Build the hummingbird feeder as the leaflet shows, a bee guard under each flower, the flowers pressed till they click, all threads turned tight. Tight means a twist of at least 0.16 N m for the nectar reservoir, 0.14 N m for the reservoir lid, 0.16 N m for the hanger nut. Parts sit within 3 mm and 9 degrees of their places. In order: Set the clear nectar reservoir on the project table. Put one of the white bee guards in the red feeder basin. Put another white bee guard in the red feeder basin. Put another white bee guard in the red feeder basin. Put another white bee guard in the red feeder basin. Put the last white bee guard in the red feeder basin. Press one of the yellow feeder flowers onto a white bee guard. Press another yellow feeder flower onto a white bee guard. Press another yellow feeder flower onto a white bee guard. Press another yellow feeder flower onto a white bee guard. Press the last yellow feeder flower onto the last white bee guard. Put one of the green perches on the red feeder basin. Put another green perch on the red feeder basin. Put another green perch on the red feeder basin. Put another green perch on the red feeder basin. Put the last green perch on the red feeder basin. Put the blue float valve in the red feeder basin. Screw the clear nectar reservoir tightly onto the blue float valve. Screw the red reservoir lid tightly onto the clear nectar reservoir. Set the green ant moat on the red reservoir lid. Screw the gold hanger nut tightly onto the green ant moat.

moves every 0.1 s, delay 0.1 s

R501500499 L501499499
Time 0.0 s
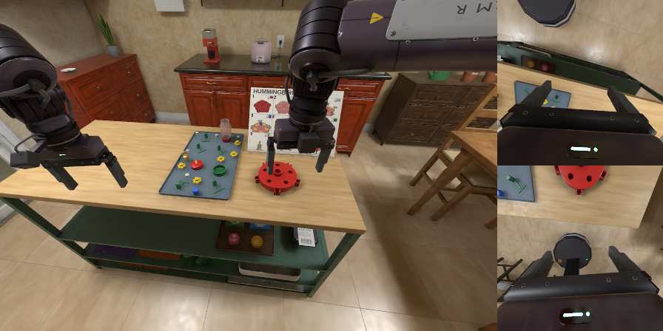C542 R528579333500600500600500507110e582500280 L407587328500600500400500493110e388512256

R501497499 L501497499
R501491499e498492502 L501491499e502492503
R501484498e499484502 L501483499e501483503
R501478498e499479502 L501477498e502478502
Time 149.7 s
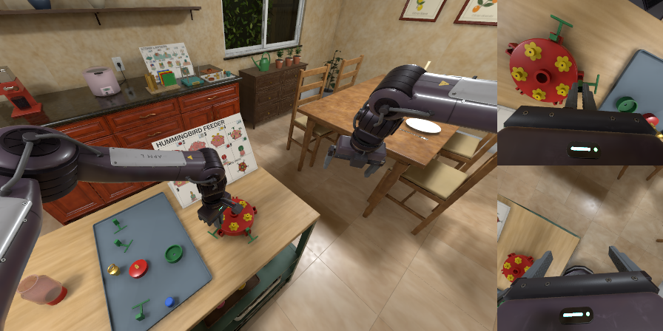C542 R576602358509596528595501468110e609523276 L473651340500600501444501417009e421545299

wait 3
L500502498
L500505498499500500500
L499509499
L499512499
L500514499
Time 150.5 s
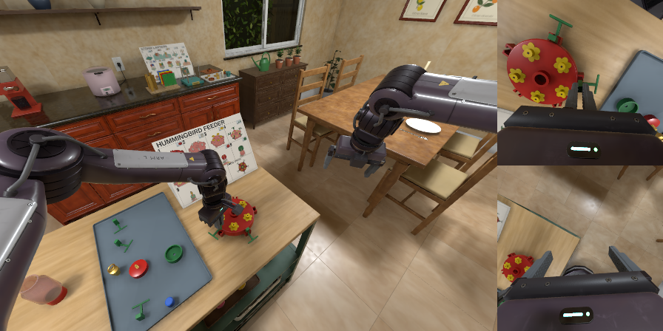C542 R576602358509596528595501468110e609523276 L473654340500600499444500417009e422546300

L500514498
L500512498
L499508499
L499504499
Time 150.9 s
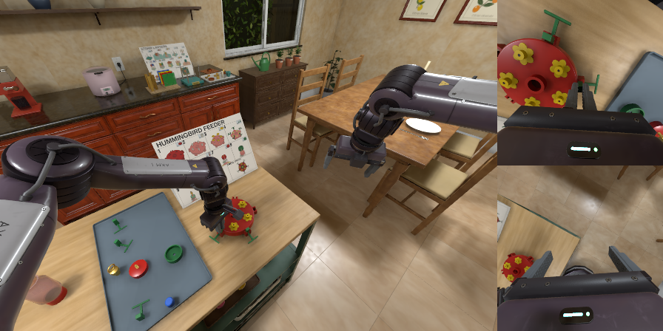C542 R576602358509596528595501468110e609523276 L473660340500600500444500417009e424550300

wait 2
L499499499500500500509
hold
L499499499501500500500
hold
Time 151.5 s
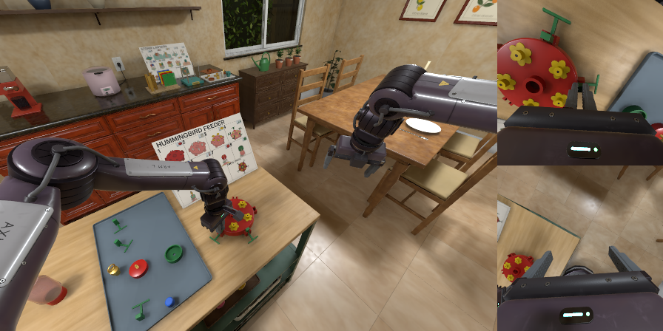C542 R576602358509596528595501468110e609523276 L473661340500600500444500417009e424551301

hold
hold
hold
hold
L499492498
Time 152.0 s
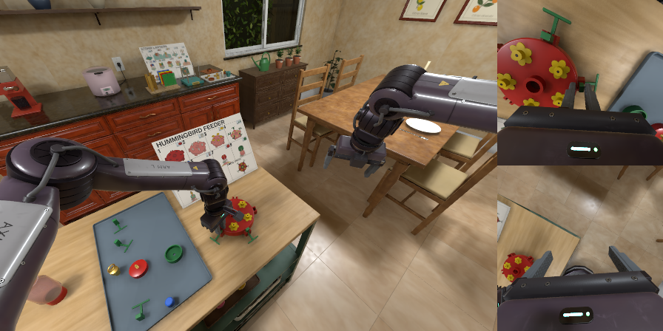C542 R576602358509596528595501468110e609523276 L473661340500600500444500417018e424550300

L498484497
L495477494500498500500
L490476488500494500505
L482484477500489500500
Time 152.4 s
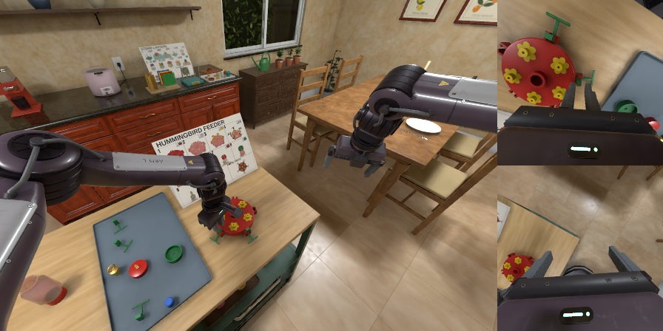C542 R576602357509596528595501468110e609523276 L472654338500600500446500416018e421547299

L474494467499485500500
L468498459499481500500
L464499454500479500500
L463500452500478500500
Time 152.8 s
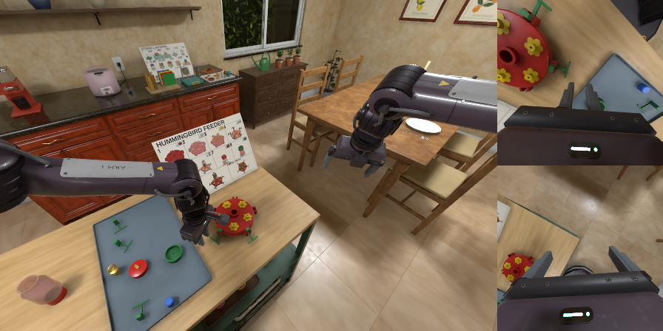C542 R576602358509596528595501468110e609523276 L460651323500600500469500405023e406544293

L463500451500478500500
L463500452500478500500e460502462
L464500452499477500500e460507456
L464500452499477500500e462515449
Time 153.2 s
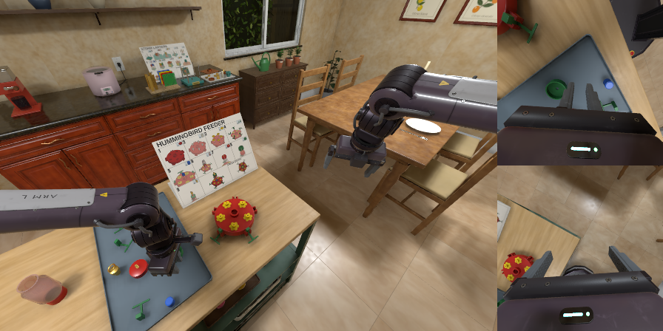C542 R576602358509596528595501468110e609523277 L444651302500600500503500400023e387545277

L463500452500478500500
L467501457500481500500
L473503464499483500500
L480506474499488501500
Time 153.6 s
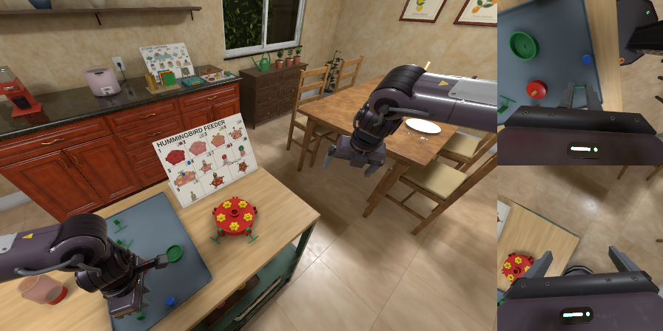C542 R576601358509596528595501468110e610523277 L429651283501600500534500406023e372552252

L488508484500493501500
L495508493
L499505498
L500502500500500500500
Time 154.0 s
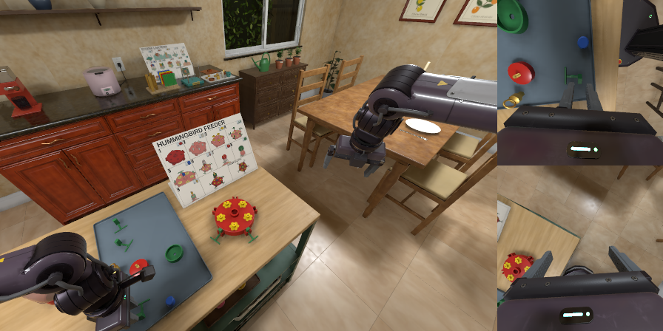C542 R576602358509596528595501468110e609523277 L424655277500600500543500410023e368555239

hold
hold
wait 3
L501500500
hold
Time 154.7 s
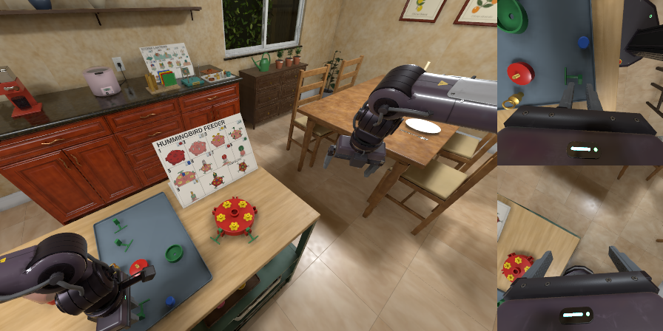C542 R576602358509596528595501468110e609523277 L424655277500600500543500410023e368555240

L501499499
hold
hold
L500502499500499500500e500503501
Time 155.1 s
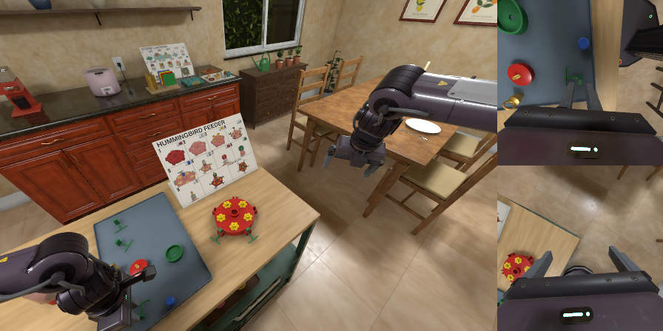C542 R576602358509596528595501468110e609523277 L425655277500600500543500410023e369555240

L500504499500498500500e500505501
L499508499500497501500e501505505
L500511499
L500513499500499500500
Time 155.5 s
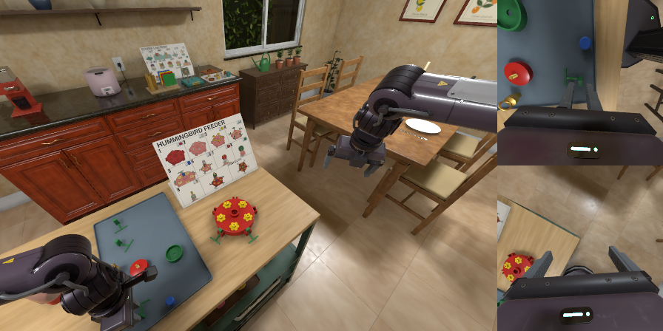C542 R576602358509596528595501468110e609523277 L424658277500600500546500411023e369557241

L500512499500500500485
L500509499
L500505499
hold
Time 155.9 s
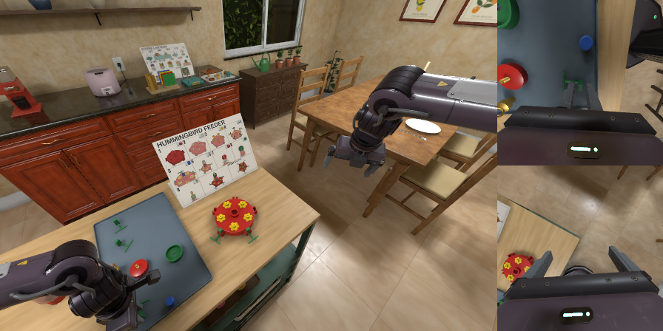C542 R576602358509596528595501468110e609523277 L424663277499600499546500411017e369558243

hold
hold
L500492499501500499497
L501483500501499500500
L503472505500498500500
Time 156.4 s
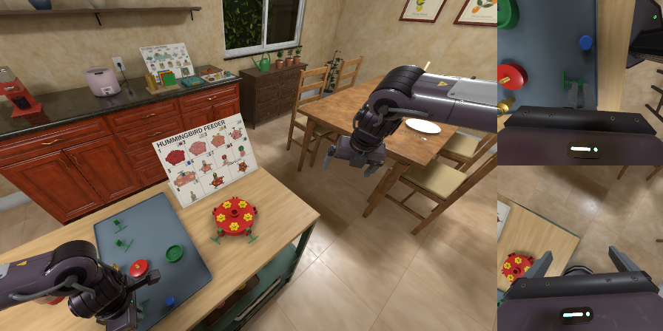C542 R576602358509596528595501468110e609523277 L424662277500600500546500411009e369558242

L506465512500497500500
L512472524500493500500
L518484537499490500500
L522493548499487500500e520491557
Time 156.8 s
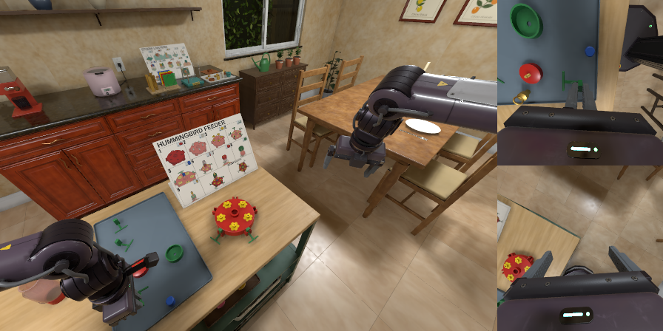C541 R576602358509596528595501468110e610523278 L427649284500600501552500414009e370555246

L525497553500486500500e526491558
L525499554500486500500
L526499553501485500500
L526498553501485500500
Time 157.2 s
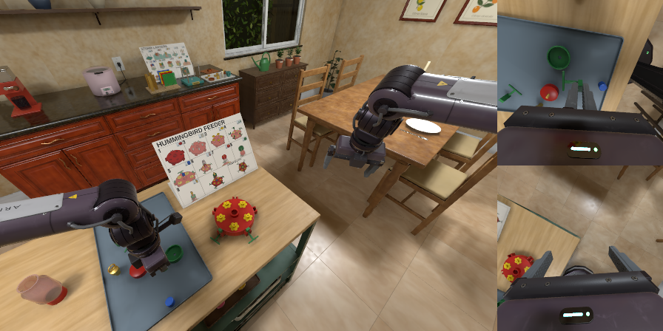C542 R576602358509596528595500468110e609523277 L438647306500600499568499427009e380552269

L525498554500485500500e539498541
L525499554500485500500e542492538
L525499555501486500500e545495534
L525498555501486500500e547502530
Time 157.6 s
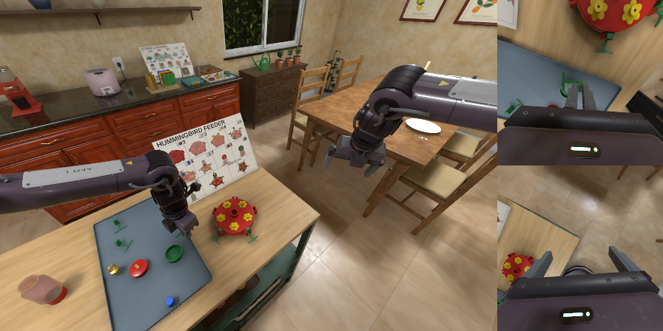C542 R576602358509596528595501468110e609523277 L449647331500600499583499445009e397551287

L524499553501486500500e552507527
L522500548501487500500
L518501541501489500500
L512505528501492500500
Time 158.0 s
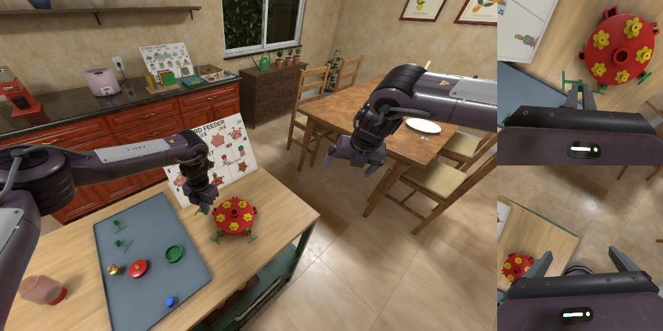C542 R576602357509596528595501468110e609523276 L461647354500600499593499464009e419552299

L506508516501495500500
L500508507
L498505501
hold
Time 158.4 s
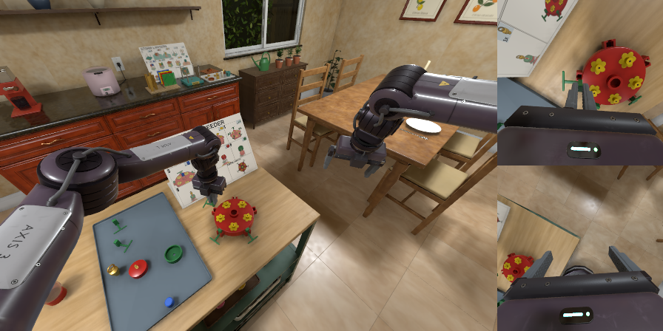C542 R576602357509596528595501468110e609523276 L464650364500600499596500472009e431556302

hold
hold
hold
hold
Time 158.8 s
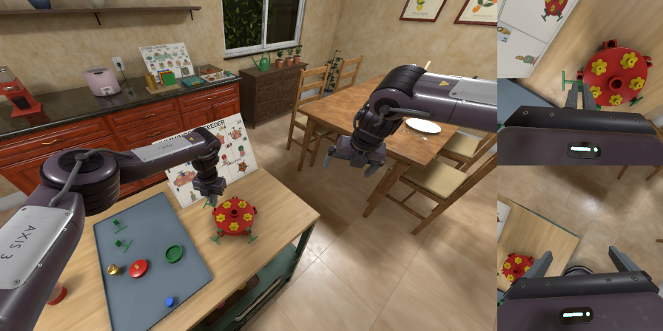C542 R576602357509596528595501468110e609523276 L465651364500600500596500472009e431556302

L498499497
hold
hold
hold
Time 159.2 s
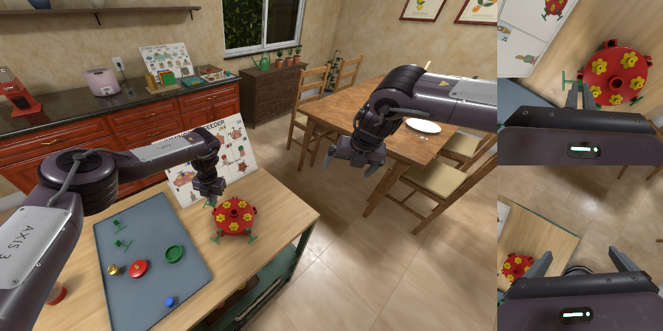C542 R576602357509596528595501468110e609523276 L464651363500600500596500472009e430556302

hold
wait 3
L499501498
L499504498
L499509498
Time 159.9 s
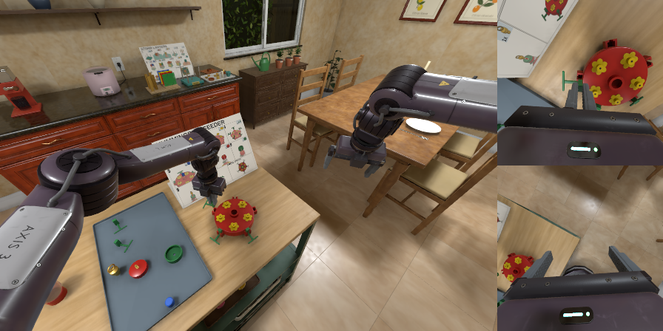C542 R576602357509596528595501468110e609523276 L464651364500600500596500472009e430556302

L499513499500500501500
L499515498
L499515498
L499512498
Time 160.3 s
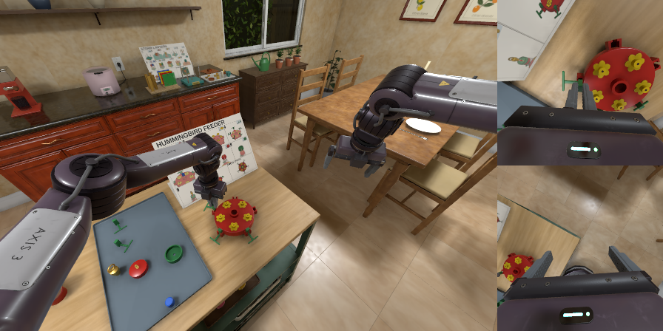C542 R576602357509596528595501468110e609523276 L464657364499600499596500472009e433560302

L499509498
L498504498
L499501498
hold
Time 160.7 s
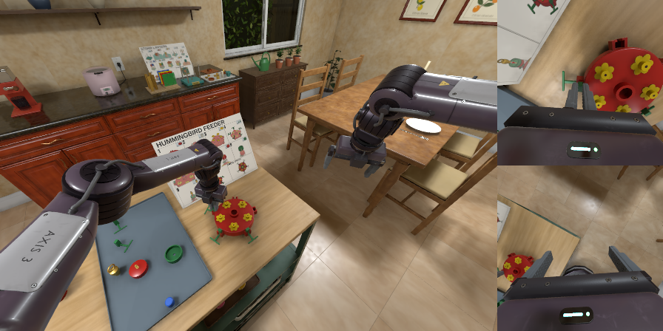C542 R576602357509596528595501468110e609523276 L464661364499600499596500472009e434562302

hold
hold
L499499498500500499509
hold
hold
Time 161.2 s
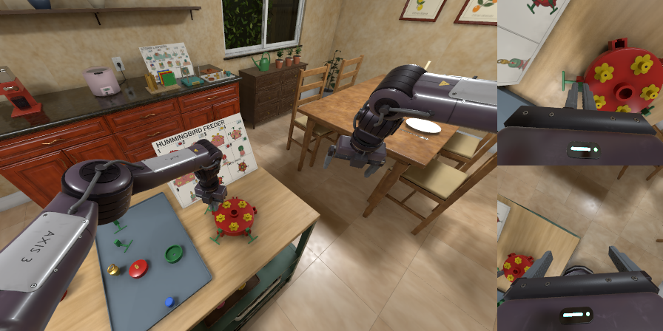C542 R576602357509596528595501468110e609523276 L464661364500600499596500472009e434562302

hold
hold
hold
hold
L499491498
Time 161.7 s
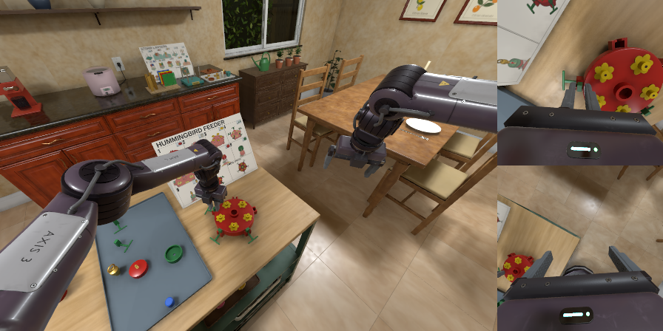C542 R576602357509596528595501468110e609523276 L464661364500600499596500472018e434563302

L497483498500499500500
L491476495499496501500
L484475491497491501511
L470483485495483500500e481489498
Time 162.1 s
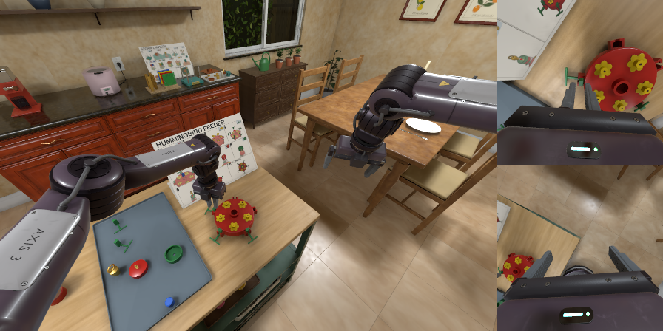C542 R576602357509596528595501468110e609523276 L463655363500600499597500474018e431559302

L456494479493475500500e473491495
L445498475492469500500e467493491
L439498472491465499500e463493487
L438499470491464497500e460497482
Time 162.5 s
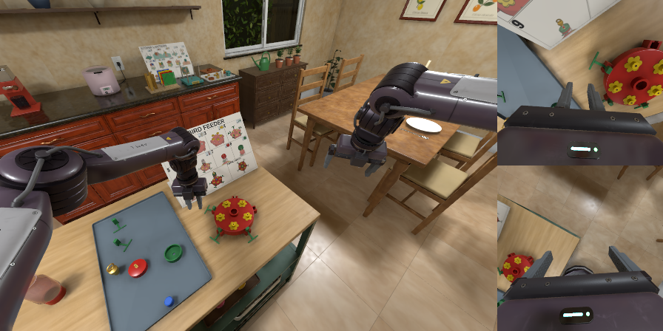C542 R576601357509596528595501468110e609523276 L445650355501599489599500510029e417553298

L438500470491464496500e462501479
L439499472491464495500e466502479
L440498473492464494500
L441499473493464493500
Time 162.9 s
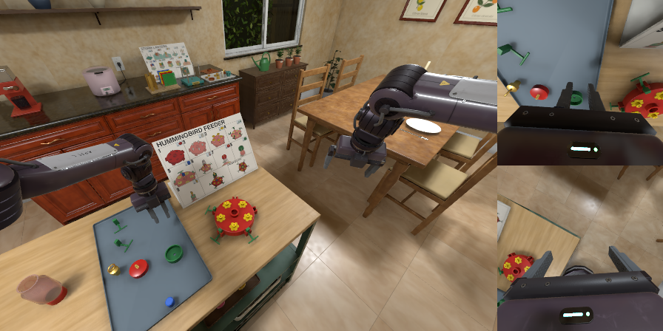C542 R576602357509596528595501468110e610523276 L418650343516597480579500562029e398552288

L442499474494464493500
L447500477496467493500
L455501481498472494500e483504479
Re497501504 L469505487499481495500e492502490
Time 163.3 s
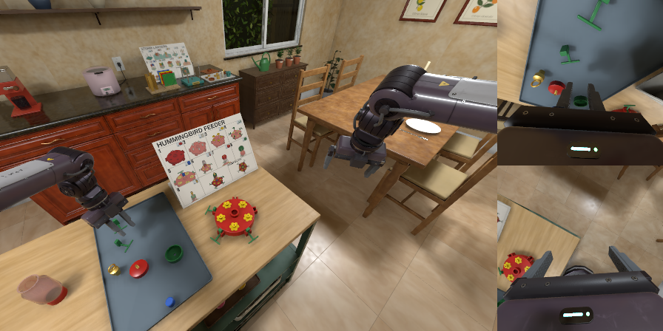C542 R576602358509596528595501468110e610523276 L393650333536592486535500594029e384556275

L482507492499489497500
L493506496499495499500
L499504499
hold
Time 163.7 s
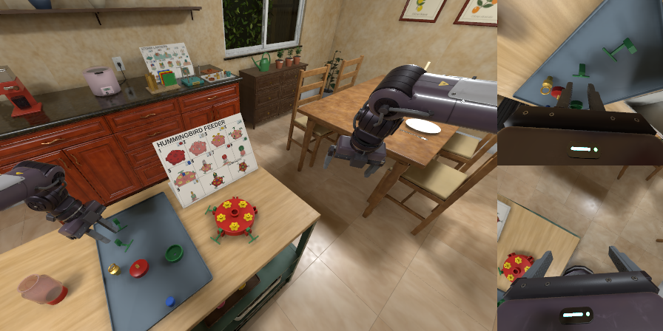C542 R576602358509596528595500468110e610524277 L383653329543590493515501599029e381558271

L502500498
hold
L501499498
hold
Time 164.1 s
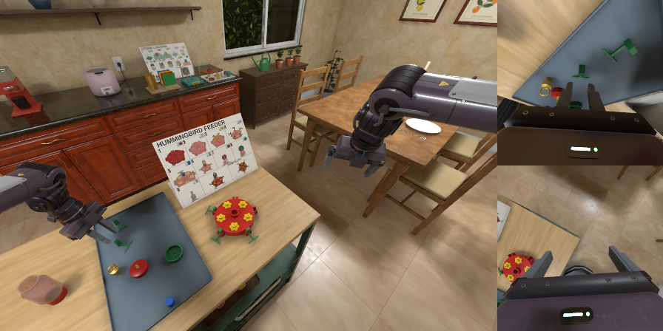C542 R576602358509596528595500468110e610524277 L383654329543590493515501599029e382558271

hold
L502499499
L503499499
hold
hold
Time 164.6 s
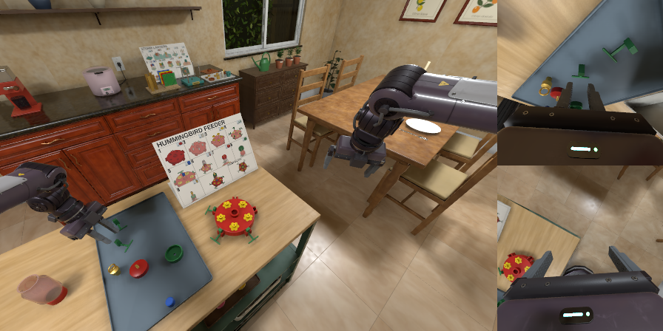C542 R576602358509596528595500468110e610524277 L383654330543590493515501599029e382558271

L501501499501500500500
L501503499
L501507499
L501511500500499501500
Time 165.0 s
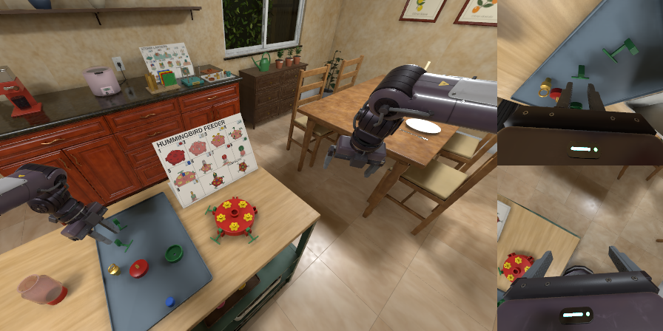C542 R576602358509596528595500468110e610524277 L383655330543590494515500599029e381558271

L501513500
L501512499500500500481
L501508498
L501505498
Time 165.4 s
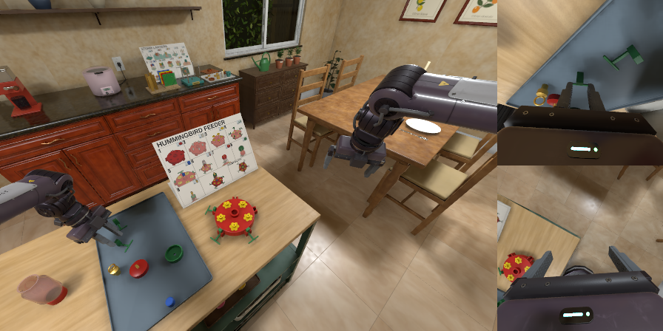C542 R576602358509596528595500468110e610524277 L383661330543590493514500599029e383562272

hold
hold
hold
hold
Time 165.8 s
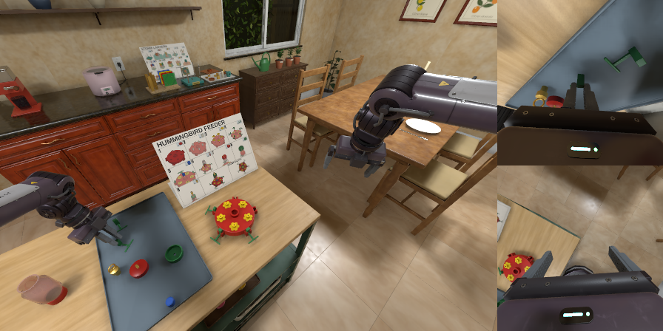C542 R576602358509596528595500468110e610524277 L383662330543590494514500599013e383562273

hold
L501499498501500500496
hold
hold
hold
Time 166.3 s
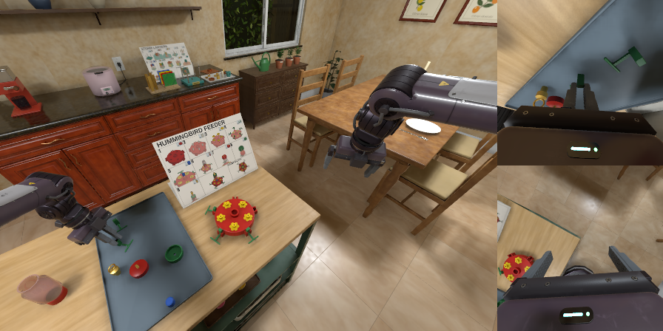C542 R576602358509596528595500468110e610524277 L383662330543590494514499599013e383562272

L501491499499500500500
L502482499499499500500
L508471502500497500500
L515465505500493500500
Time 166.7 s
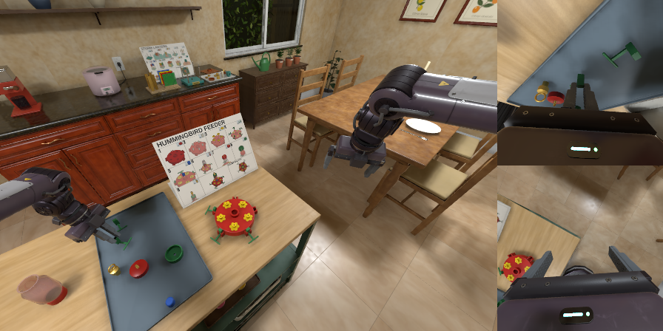C542 R576602358509596528595500468110e610524276 L384657330543590494513500599013e382560271

L528471512500487500500
L541483518500481500500
L551493524500477500500
L556498528500474500500
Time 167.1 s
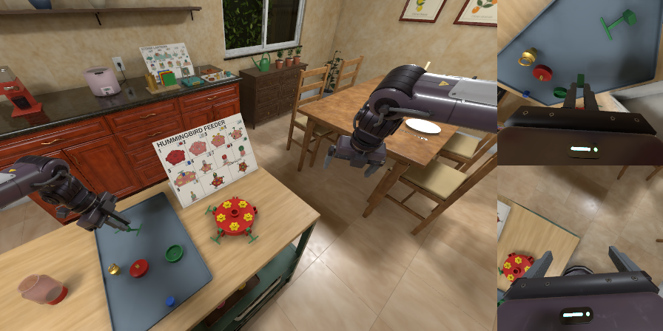C542 R576601358509596528595500468110e610524277 L398646337543590504490500599013e377557264

L559499530500472500500e504507507
L559499529500471500500
L558499528501471500500
L557499528501471499500
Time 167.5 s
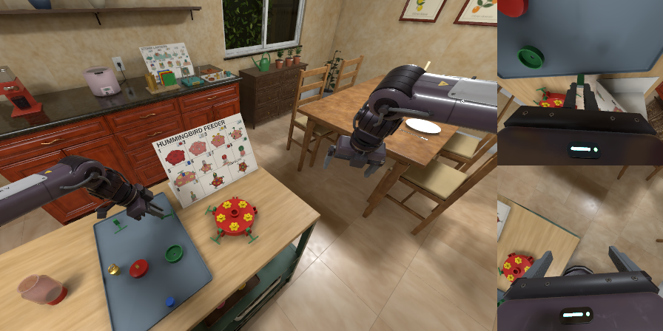C542 R576602358509596528595500468110e610524277 L423647350537591521450500586013e378560265

L557499528500471499500
L557500528500472500500e531509537
L556499528500472500500e538506540
L556499527500471500500
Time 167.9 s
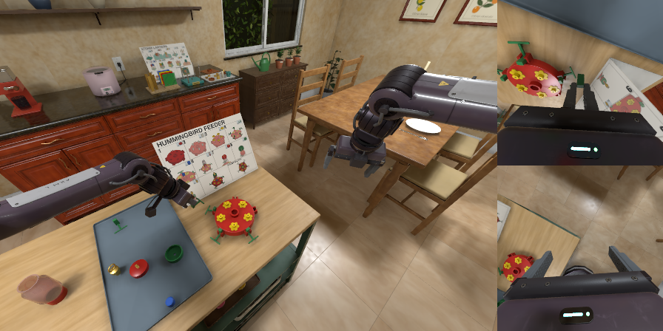C542 R576602358509596528595500468110e610523277 L449647363525590535418500557013e388565278

L556499527501471500500
L554500525501472501500
L549500522500475500500
L541502518500479500500
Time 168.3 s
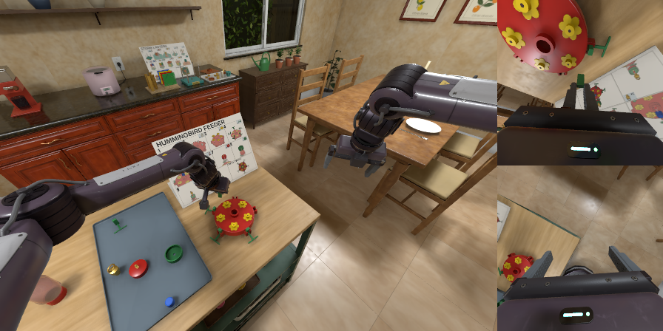C542 R576601357509596528595501468110e609523276 L473646375507590542402500518013e411569294

L528505512500485500500
L516507506500491500500
L506506503501496500500
L500504500
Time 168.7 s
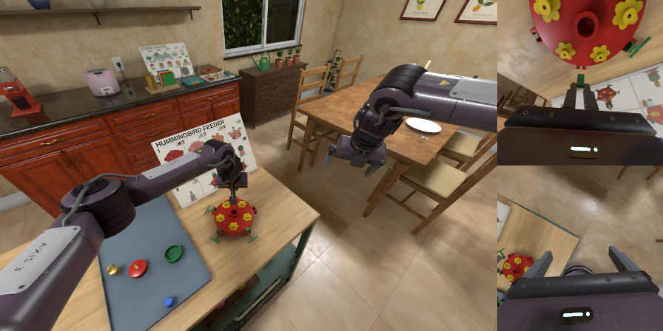C542 R576601357509596528595501468110e609523276 L485649381498590543400500497013e431572300

L498502498
hold
hold
hold
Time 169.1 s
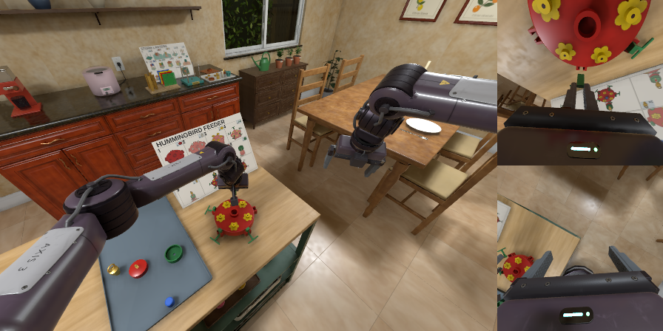C542 R576601357509596528595501468110e609523276 L485650381498590543400499497013e432572300

hold
L498499499
L497499498
hold
hold
